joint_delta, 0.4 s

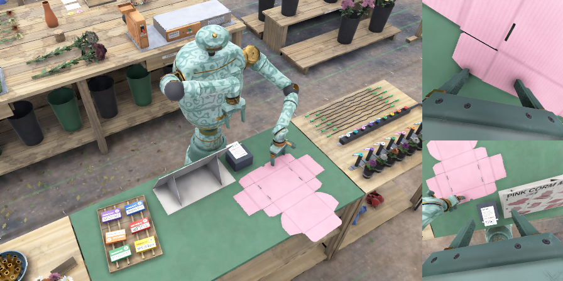R joints 130 22 -105 122 -103 88 -110, 373 -51 355, 26 0 -97, -1 -100 0, 80. L joints 54 37 -76 92 79 -92 101, 461 201 15, 10 2 -99, 32 -95 1, 100. Torso joints 380. Base. Camera 1448 -808 1632, -59 34 -73, 50 86 -1

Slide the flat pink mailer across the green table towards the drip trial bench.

R500500500499500500499500 L535484517448524492429500 B500500500
